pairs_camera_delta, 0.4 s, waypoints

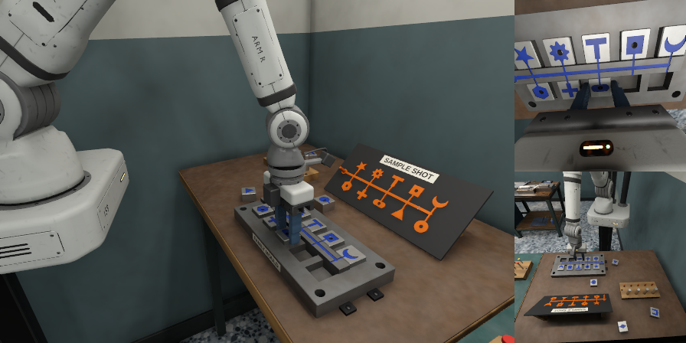R 63 123 608, 5 91 40, 44 34 -83, 39. Base. Camera 400, -4 -92 -40

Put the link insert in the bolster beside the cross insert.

position x=+0 y=+0 z=+0 rotation rx=+0.0 ry=-0.1 rz=+0.1 grip=+15 | base forward=+0 left=+0 turn_left=+0.0
